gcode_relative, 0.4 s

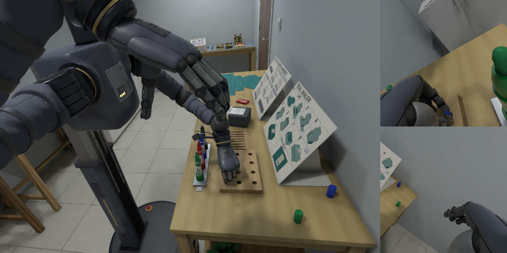R 410 -380 519, 0 0 -100, 100 0 0, 96, tips 15 -12 123, 21 106 124, 4 106 125, -13 107 122, -28 104 102. L 463 -68 39, 0 0 -100, -23 97 0, 0, tips 15 -38 125, 16 -57 125, 7 -44 74, -10 -40 66, -21 -39 60. Base. Camera 475 -653 657, -17 84 -52, 98 12 -13

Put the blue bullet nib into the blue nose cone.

T2 G91 G1 X-2.0 Y2.4 Z38.9
T2 M100 (thumb) 1.0 -5.2 -2.3
T2 M100 (index) 1.2 5.8 -2.5
T2 M100 (middle) 0.1 -0.1 -5.0
T2 M100 (ring) 0.0 0.0 -3.5
T2 M100 (little) 1.0 -1.0 -3.0
